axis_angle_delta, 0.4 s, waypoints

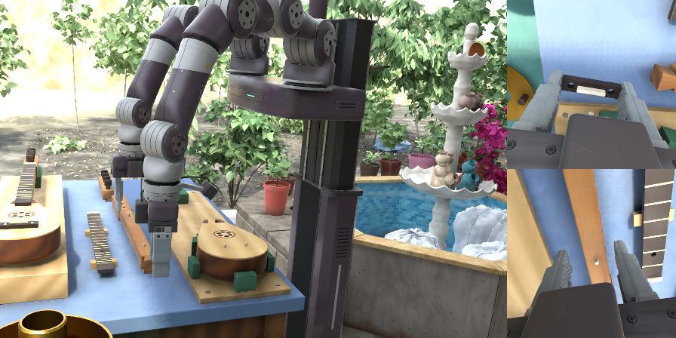R 456 99 68, 0 1 -100, 100 -1 0, 50. L 462 433 64, 1 0 -100, -14 -99 0, 63. Base. Camera 663 1275 445, -39 -89 -22, -92 39 8

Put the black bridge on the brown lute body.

right position: 0.0 0.0 0.0
left position: -5.1 -0.6 3.0; rotation: 0.00 0.01 -1.00 28.3; gripper: 5.3
base: 0.0 0.0 0.0
